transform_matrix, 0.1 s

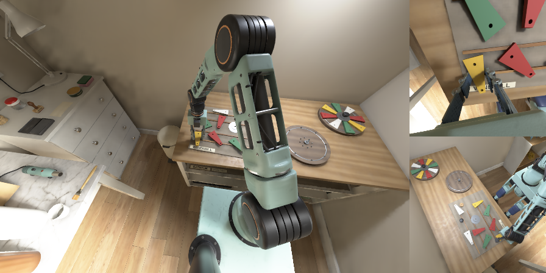R 422 249 818, -13 0 -99, 10 -99 -2, 39. Base. Camera -11 145 1508, 53 8 -84, 14 -99 0
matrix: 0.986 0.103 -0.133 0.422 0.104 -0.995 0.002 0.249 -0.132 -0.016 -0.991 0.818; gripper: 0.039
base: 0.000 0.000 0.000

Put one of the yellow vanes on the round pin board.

matrix: 0.986 0.102 -0.134 0.422 0.103 -0.995 0.003 0.249 -0.133 -0.017 -0.991 0.829; gripper: 0.033
